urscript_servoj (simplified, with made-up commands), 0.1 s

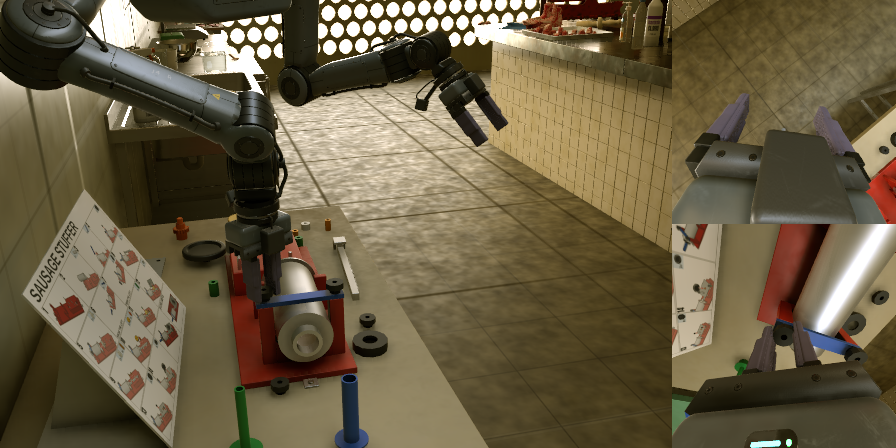R joints 44 61 -84 108 -62 -30 143, 323 -312 146, 0 0 -100, 25 97 0, 27. L joints -15 6 1 125 -2 -70 1, 466 275 288, 64 6 -77, -3 -99 -10, 94. Torso joints 666. Base. Camera 976 -1061 643, -52 77 -37, 84 55 -4
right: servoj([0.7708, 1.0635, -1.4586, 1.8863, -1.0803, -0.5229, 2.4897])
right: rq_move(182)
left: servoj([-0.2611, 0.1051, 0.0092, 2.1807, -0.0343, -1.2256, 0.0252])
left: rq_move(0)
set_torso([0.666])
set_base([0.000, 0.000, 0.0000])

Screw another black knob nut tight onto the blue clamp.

right: servoj([0.7310, 1.0639, -1.4042, 1.8870, -1.0998, -0.5321, 2.8430])
right: rq_move(142)
left: servoj([-0.2613, 0.1057, 0.0083, 2.1807, -0.0333, -1.2253, 0.0255])
set_base([0.000, 0.000, -0.0001])
